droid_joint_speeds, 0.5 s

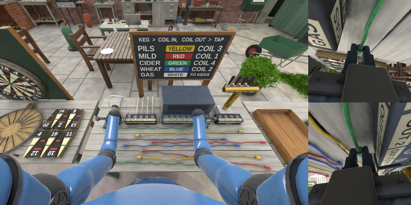R joints 12 19 66 -34 -79 -94, 540 -435 40, 1 -56 -83, 100 -4 4, 15. L joints 8 18 67 -35 -81 -91, 540 409 40, 1 57 -82, -100 -3 -3, 15. Torso joints 796. Base. Head 0 50. Camera 108 0 877, 64 0 -77, 0 -100 0

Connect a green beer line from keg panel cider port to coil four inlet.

[0.17, -0.12, 0.65, 0.53, -0.37, 0.10, 1.00, 0.07, -0.09, 0.59, 0.39, -0.36, 0.06, 1.00, 0.000, 0.000, 0.000, 0.000, 0.00, 0.00]
